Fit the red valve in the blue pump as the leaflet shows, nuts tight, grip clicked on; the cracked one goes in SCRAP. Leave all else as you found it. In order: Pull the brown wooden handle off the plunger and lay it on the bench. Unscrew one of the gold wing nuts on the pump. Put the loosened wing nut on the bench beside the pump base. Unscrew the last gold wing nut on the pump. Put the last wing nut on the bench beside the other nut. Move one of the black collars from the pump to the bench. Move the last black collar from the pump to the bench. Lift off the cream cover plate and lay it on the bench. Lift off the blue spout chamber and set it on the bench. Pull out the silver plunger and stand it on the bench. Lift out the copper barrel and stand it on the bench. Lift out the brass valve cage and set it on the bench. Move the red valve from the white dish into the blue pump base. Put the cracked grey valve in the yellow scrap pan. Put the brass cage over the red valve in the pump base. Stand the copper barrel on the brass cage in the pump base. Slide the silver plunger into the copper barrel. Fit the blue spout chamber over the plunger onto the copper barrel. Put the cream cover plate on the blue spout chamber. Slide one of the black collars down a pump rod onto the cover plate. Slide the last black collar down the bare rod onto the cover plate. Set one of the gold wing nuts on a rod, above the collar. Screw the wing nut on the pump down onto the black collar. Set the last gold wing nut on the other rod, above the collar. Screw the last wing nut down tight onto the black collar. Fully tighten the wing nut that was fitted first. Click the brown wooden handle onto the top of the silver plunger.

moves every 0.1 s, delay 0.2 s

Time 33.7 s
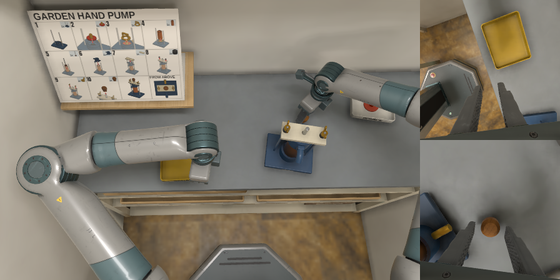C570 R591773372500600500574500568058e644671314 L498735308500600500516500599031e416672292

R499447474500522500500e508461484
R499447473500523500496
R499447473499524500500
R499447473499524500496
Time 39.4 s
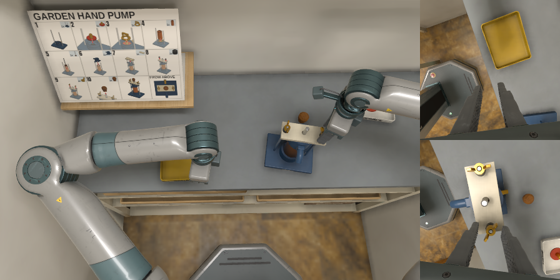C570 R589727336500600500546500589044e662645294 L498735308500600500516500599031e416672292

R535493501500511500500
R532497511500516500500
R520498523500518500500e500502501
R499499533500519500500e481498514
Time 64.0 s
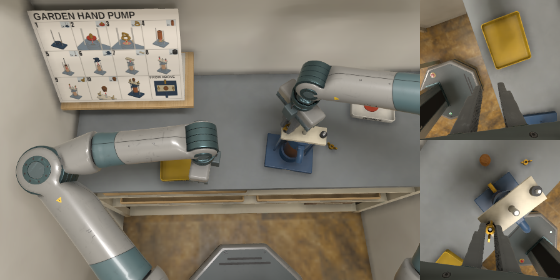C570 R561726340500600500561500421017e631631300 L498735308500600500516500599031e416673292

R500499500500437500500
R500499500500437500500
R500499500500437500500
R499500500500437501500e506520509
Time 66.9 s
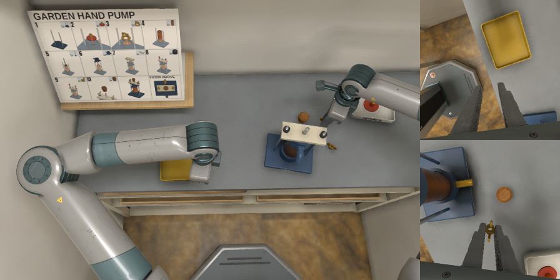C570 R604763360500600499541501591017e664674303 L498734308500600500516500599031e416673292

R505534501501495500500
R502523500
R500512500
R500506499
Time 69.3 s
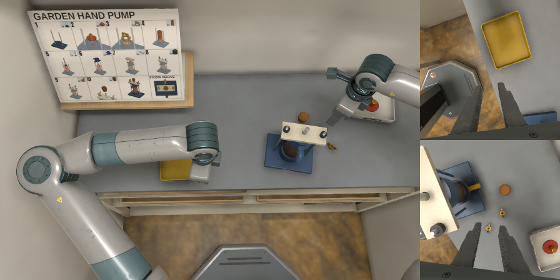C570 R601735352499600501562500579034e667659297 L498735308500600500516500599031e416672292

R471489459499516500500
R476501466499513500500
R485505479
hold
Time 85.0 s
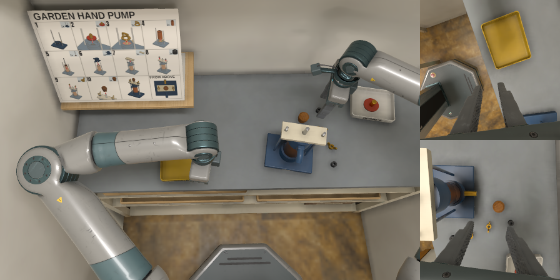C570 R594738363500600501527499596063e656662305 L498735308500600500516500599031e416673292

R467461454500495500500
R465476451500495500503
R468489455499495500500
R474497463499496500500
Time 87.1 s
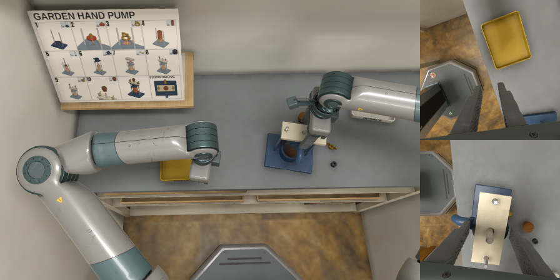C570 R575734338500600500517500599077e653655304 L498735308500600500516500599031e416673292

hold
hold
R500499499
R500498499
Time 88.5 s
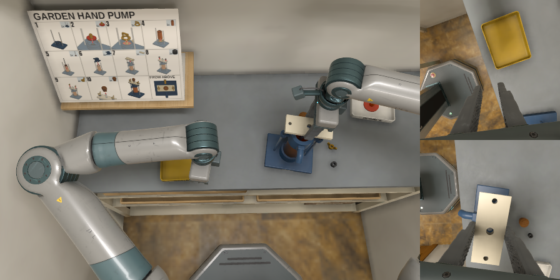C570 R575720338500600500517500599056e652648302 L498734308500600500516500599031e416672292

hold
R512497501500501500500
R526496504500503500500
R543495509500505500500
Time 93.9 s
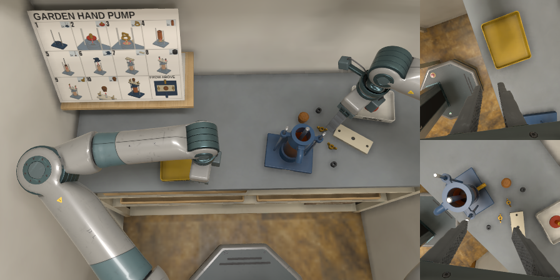C570 R596717343500600501577500563086e667650292 L498734308500600500516500599031e416672292

R456533488500508500500
R470540491500507501500
R482537494500505501500
R490524496
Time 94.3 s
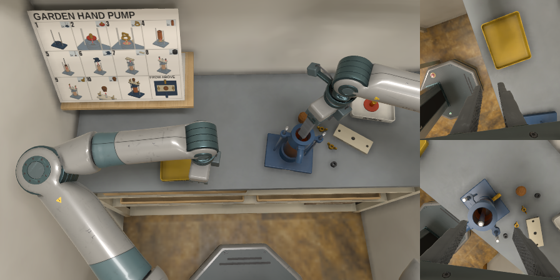C570 R579723339501600500583499556089e655646299 L498735308500600500516500599031e416672292

hold
hold
hold
hold
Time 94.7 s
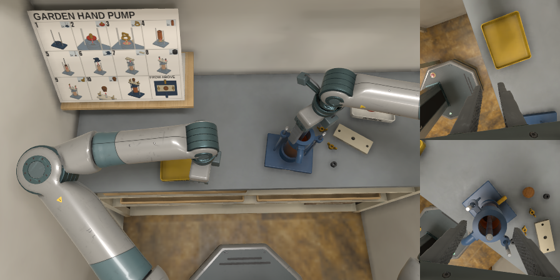C570 R575730338500600500585500553089e652649303 L498735308500600500516500599031e416672292

hold
R500509499
R500519499500501500500
R500528499
R501531499e498514507
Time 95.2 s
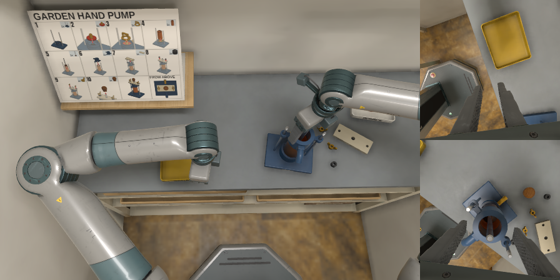C570 R575732338500600500585500553089e652650303 L498734308500600500516500599031e416672292

R500526499
R500519498
R500511498
hold
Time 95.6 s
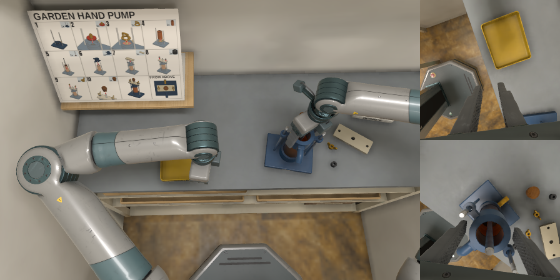C570 R575741338500600500585500552089e651654305 L498735308500600500516500599031e416673292

hold
hold
R500499499500500500471
hold
hold
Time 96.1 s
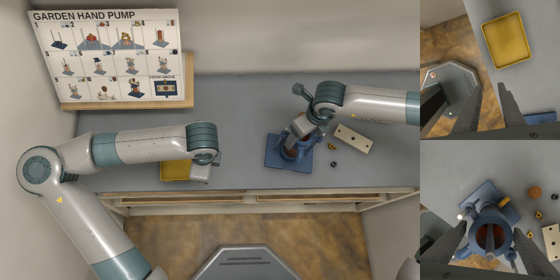C570 R575743338500600500585500552089e651655305 L498735308500600500516500599031e416672292

R500499499
R500498499
R500493499
R500486499
R500475499
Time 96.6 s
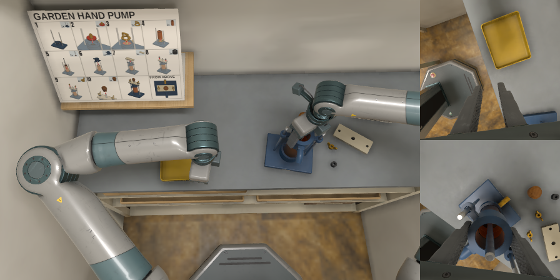C570 R575743338500600500585500552072e651655305 L498735308500600500516500599031e416672292

R500466499
R501457498
R500454499
R500451499
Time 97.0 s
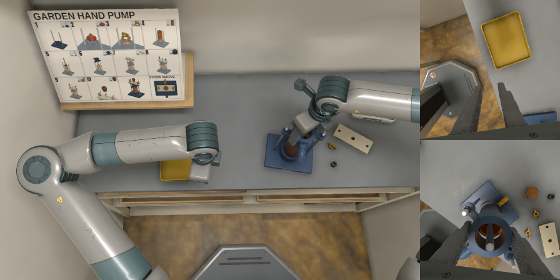C570 R575736338500600500585500552072e651652304 L498735308500600500516500599031e416672292

R500453499e497479491
R500458499e497482492
R500466498e497485493
R500478498e497491496
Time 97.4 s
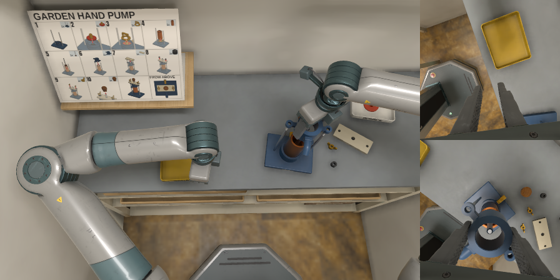C570 R575722338500600500585500552072e651646301 L498734308500600500516500599031e416672292

hold
hold
hold
hold
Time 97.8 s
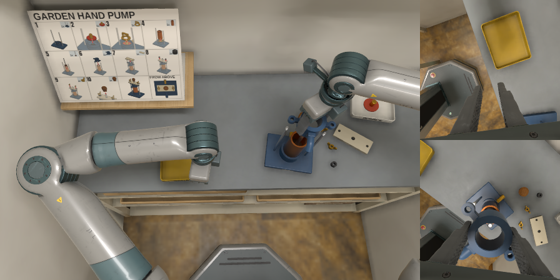C570 R575715338500600500585500552072e651642299 L498735308500600500516500599031e416673292

R515498501500499500500
R530499503500498500500
R549502506500497500500
R561507508500497500500
R567516509500496500500e545523481
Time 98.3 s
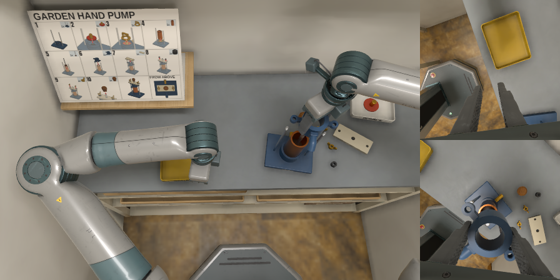C570 R578715338500600500585500553072e653643298 L498735308500600500516500599031e416673292

R568524509500496500500e544525480
R566532509500496500500e541528481
R562537508500496500500e537531483
R560541508500496500500e534532483
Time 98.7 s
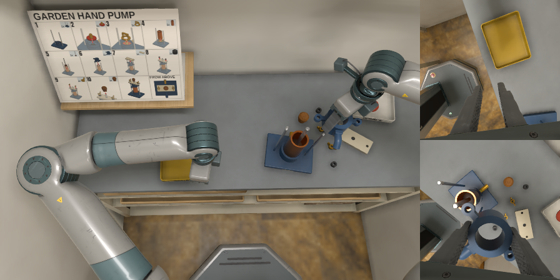C570 R598720342500600500582500557072e667649292 L499734308500600500516500599031e416673292

R560542508500496500500e531533484
R560542508500496499500e528531484
R560542507500496499500e526531484
R559542507500496499500e523528484
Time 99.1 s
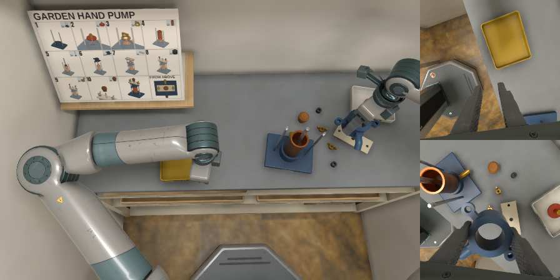C570 R617733345499600500580501560072e679659286 L499735308500600500516500599031e416673292

R559542507500496500500e521527484
R559542508500496500500e519526484
R560543508500496500500e516524486
R560542508
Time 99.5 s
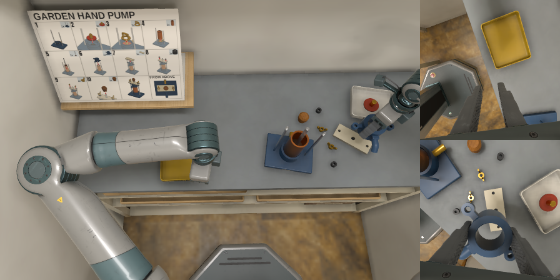C570 R636747348500600500577501564072e688669280 L499734308500600500516500599031e416672292

R559542508501497499500
R559542508501496499500
R557541508501496499500
R549537507500496499500
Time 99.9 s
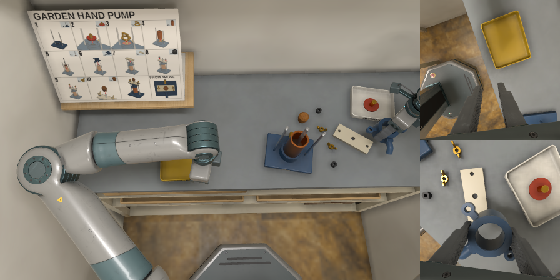C570 R656762351499600499574501567072e693676276 L499734308500600500516500599031e416672292

R539533505
R523525503
R511517501
R503508500501500500500
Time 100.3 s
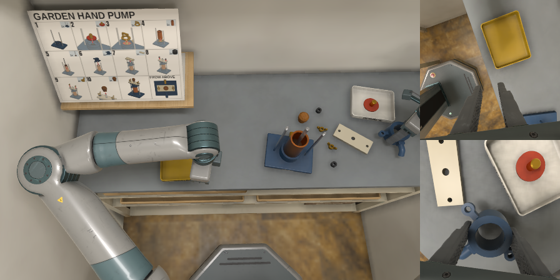C570 R672775353500600499572501570072e695684274 L499734308500600500516500599031e416672292

R500502499
hold
hold
R499499499500500500519
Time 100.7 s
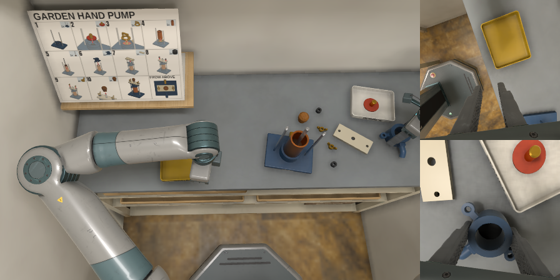C570 R675780354500600500571500570072e695686275 L499734308500600500516500599031e416672292

hold
R499497499
R499494499
R499482499
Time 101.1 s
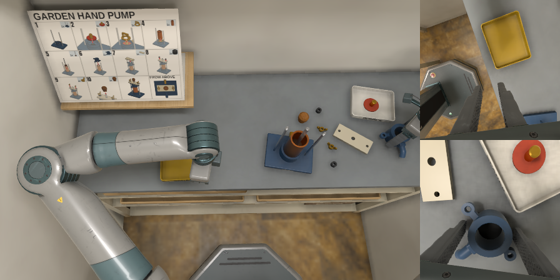C570 R675780354500600500571500570091e695686275 L499734308500600500516500599031e416672292

R498470498e500486498
R495458498
R490452497500499500493
R476450495500498500500
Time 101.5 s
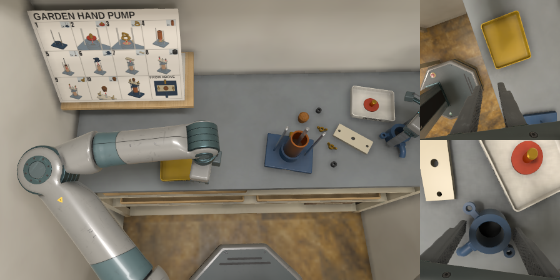C570 R675776354500600500571500570091e695684274 L499735308500600500516500599031e416673292

R461452493500497500494
R447455491500497500500
R440457490499497500494e488478512
R437458489499496500500e485476515
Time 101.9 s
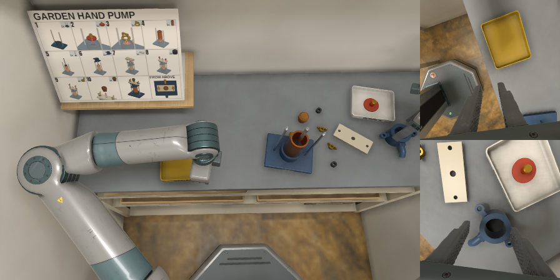C570 R670762353500600501570500571078e695678272 L499734308500600500516500599031e416673292

R435458489499496500494
R435459488500496500500
R435459488500496500494
R436459488500496500500
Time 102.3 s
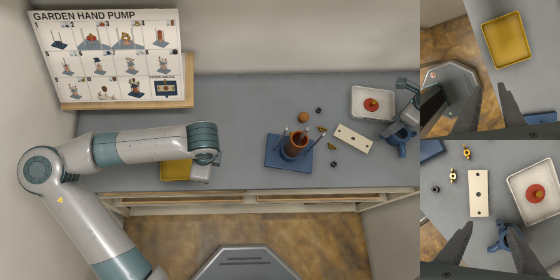C570 R651748350500600500567500574066e692671276 L499735308500600500516500599031e416673292

R436459489499496500494e472471522
R435459488499496500500
R435459489499496501494
R435460488500496501500
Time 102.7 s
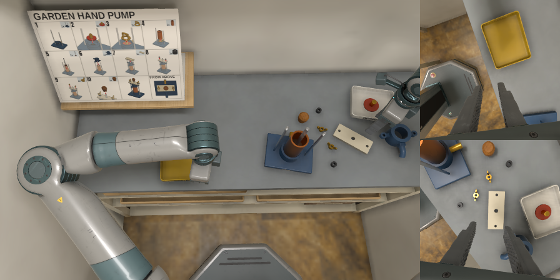C570 R630736347500600501564499577054e685664281 L499734308500600500516500599031e416673292

R435463488500496501493
R432468488500496500500e459474524
R430475488500496500495e454475526
R428483488500496500500e451478526
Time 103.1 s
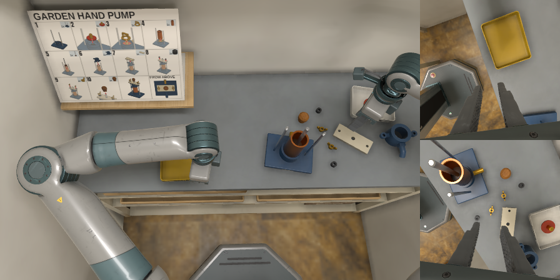C570 R610723344500600500561500580041e675654288 L498735308500600500516500599031e416673292

R430492487500496500497e451484526
R439499488e457491523
R453503491500498501500e466495518
R471503494
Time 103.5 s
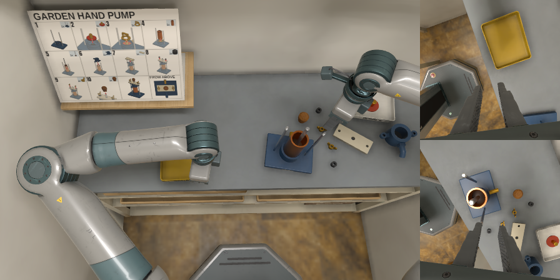C570 R588717340501600500557499582033e660647296 L498735308500600500516500599031e416673292

R486502496
hold
R499500498
hold
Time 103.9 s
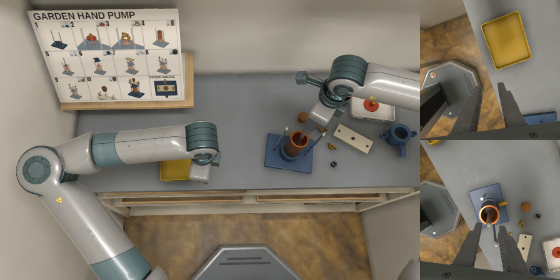C570 R575718338500600500556499583033e652645300 L498735308500600500516500599031e416673292

hold
hold
R501510499
R501522499500499500500
R501533498
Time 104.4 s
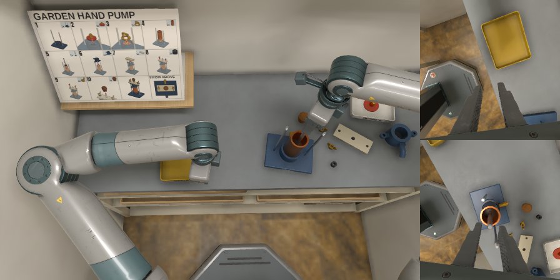C570 R575718338500600500556500583033e652645300 L498735308500600500516500599031e416673292

R501536499
R500531499500500500500
R500523499
R500513498
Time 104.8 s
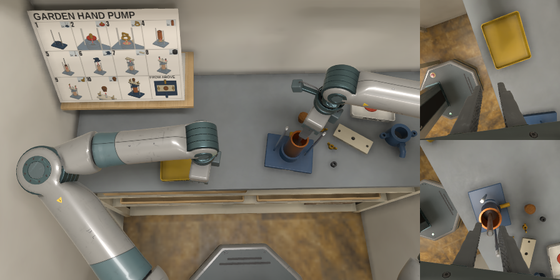C570 R575728338500600500555500583033e652649302 L498735308500600500516500599031e416673292

hold
hold
hold
R501499499500500500468
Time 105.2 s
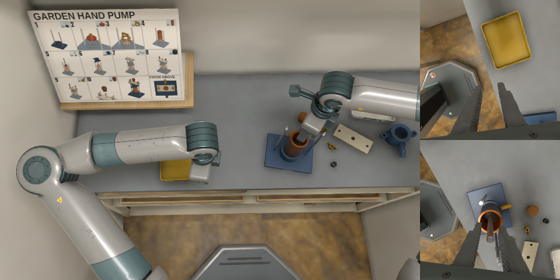C570 R575733338500600500555500583033e652652304 L498735308500600500516500599031e416673292

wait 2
R500499499
R500498499
R500493499
R500485499
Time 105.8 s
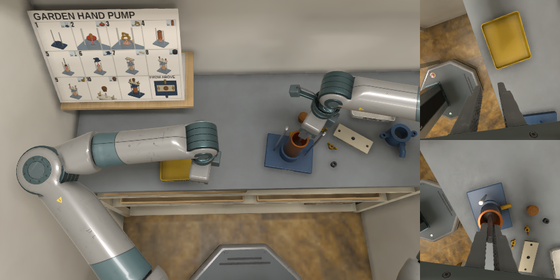C570 R575733338500600500555500583012e652652304 L498735308500600500516500599031e416673292

R500474499
R500464499e497482493
R500456499
R500453498
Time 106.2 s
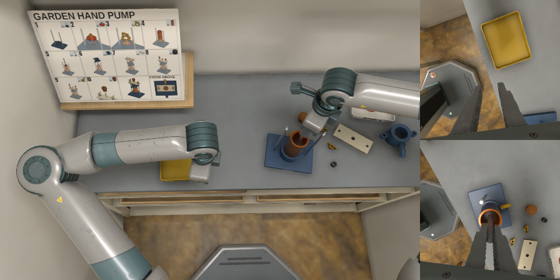C570 R575728338500600500555500583012e652651303 L498735308500600500516500599031e416673292

R500457499
R500465499
R500477499
hold
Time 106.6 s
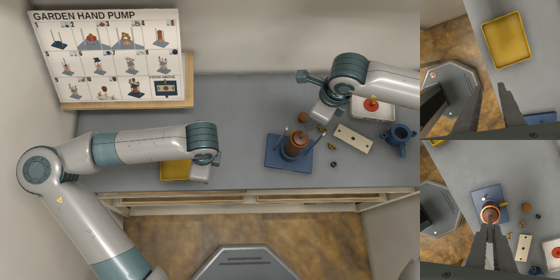C570 R575715338500600500555500583012e651644300 L498734308500600500516500599031e416672292

hold
hold
hold
R503498512500499500500
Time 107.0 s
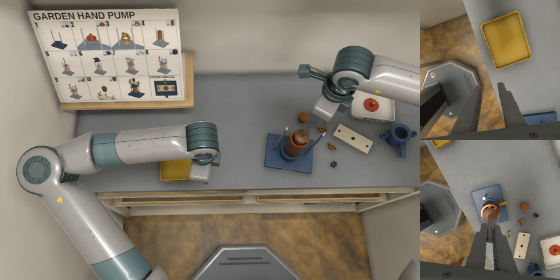C570 R575711338500600500555500583012e651642299 L498735308500600500516500599031e416673292

R507499524500498500500
R519499532500496500500
R532502530500495500500
R546509515501494500500e528514492
R554520498501494500500e541517484
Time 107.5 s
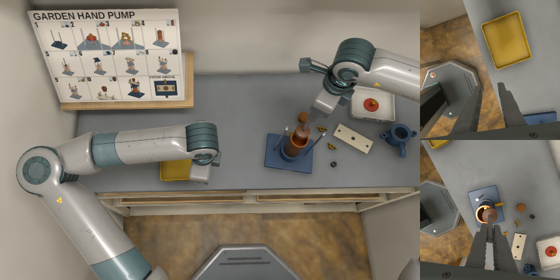C570 R577711344500600499553500584012e650644300 L498735308500600500516500599031e416673292

R556530485501494500500e548521479
R555538481500495500500e548527479
R553543480499495500500e546530478
R552546480499495500500e544531477
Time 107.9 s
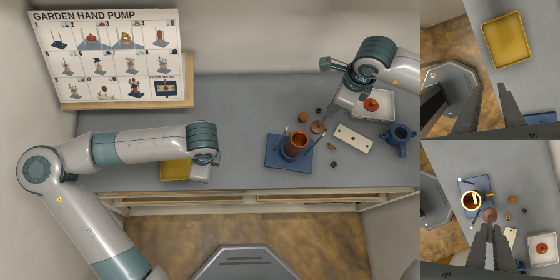C570 R592716346500600501548499588012e661649296 L498735308500600500516500599031e416672292

R551546480499494500500e542533476
R552546480500494500500e540533474
R551545480500495500500e538531472
R550544480500495500500
